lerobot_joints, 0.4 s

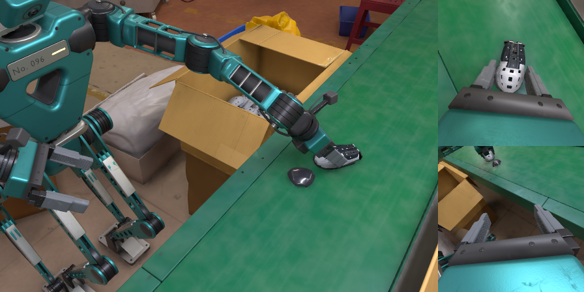R joints 26 48 -5 138 -107 77 10, 410 -157 891, 57 62 -54, 71 -70 -6, 94. L joints 82 17 -80 36 -142 77 79, 713 330 776, 41 54 -73, 81 -59 1, 62. Torso joints 8. Camera 918 -415 1434, -45 60 -66, 80 59 0
{"right_j1.pos": 25.7, "right_j2.pos": 48.3, "right_j3.pos": -5.1, "right_j4.pos": 138.0, "right_j5.pos": -107.1, "right_j6.pos": 77.0, "right_j7.pos": 10.1, "right_grip.pos": 100, "left_j1.pos": 82.2, "left_j2.pos": 16.8, "left_j3.pos": -80.1, "left_j4.pos": 36.2, "left_j5.pos": -142.0, "left_j6.pos": 76.6, "left_j7.pos": 78.5, "left_grip.pos": 66, "t1.pos": 7.9}

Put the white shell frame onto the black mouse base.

{"right_j1.pos": 26.5, "right_j2.pos": 48.0, "right_j3.pos": -5.9, "right_j4.pos": 137.4, "right_j5.pos": -107.2, "right_j6.pos": 77.2, "right_j7.pos": 10.2, "right_grip.pos": 100, "left_j1.pos": 81.2, "left_j2.pos": 14.2, "left_j3.pos": -79.2, "left_j4.pos": 29.8, "left_j5.pos": -139.9, "left_j6.pos": 73.9, "left_j7.pos": 75.7, "left_grip.pos": 55, "t1.pos": 6.7}
